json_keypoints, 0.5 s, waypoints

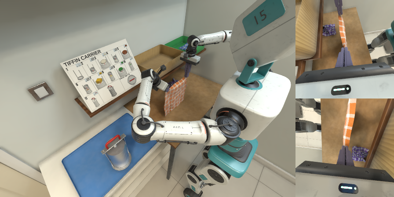R 461 -165 305, 2 0 -100, 100 0 2, 2. L 461 74 310, 1 -64 -77, -100 0 -2, 2. Base. Camera 30 641 900, 54 -49 -69, -70 -71 -5
{"right": {"points": [458.0, -164.1, 425.0, 449.9, -164.7, 304.8, 471.5, -164.7, 305.2]}, "left": {"points": [459.1, 150.8, 402.4, 449.8, 73.8, 310.2, 471.7, 73.8, 310.6]}, "base": [0.0, 0.0, 0.000]}

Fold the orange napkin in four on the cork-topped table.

{"right": {"points": [462.0, -156.6, 411.9, 471.7, -157.0, 291.7, 494.0, -156.9, 295.7]}, "left": {"points": [465.7, 165.7, 390.1, 470.3, 88.7, 297.5, 492.8, 88.7, 301.4]}}
